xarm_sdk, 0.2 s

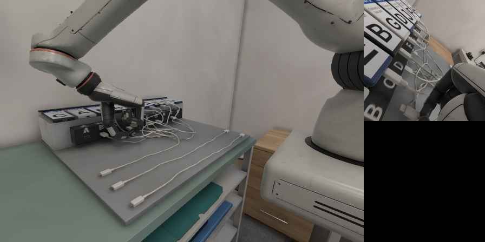R 590 184 41, -11 -14 -98, -11 -98 15, 0, tips 24 56 155, 27 73 157, 9 64 89, -14 61 79, -32 60 72. Base. Camera 123 486 254, 62 -74 -27, -76 -65 5
arm.set_servo_cartesian([590.2, 183.7, 40.7, 171.3, 5.0, -7.4])
arm.set_gripper_position(0)
arm.move_thumb(23.7, 55.9, 155.0)
arm.move_index(26.7, 72.6, 157.3)
arm.move_middle(9.3, 63.7, 88.6)
arm.move_ring(-14.5, 60.9, 79.1)
arm.move_little(-31.5, 59.8, 71.7)
base.move(0.0, 0.0, 0.0)

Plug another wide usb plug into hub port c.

arm.set_servo_cartesian([594.6, 184.4, 40.4, 173.8, 4.2, -6.2])
arm.move_thumb(25.9, 65.1, 150.7)
arm.move_index(28.7, 62.7, 151.2)
arm.move_middle(9.2, 63.8, 88.9)
arm.move_ring(-14.7, 61.0, 78.6)
arm.move_little(-31.4, 59.8, 72.4)
base.move(0.1, 0.0, 0.0)
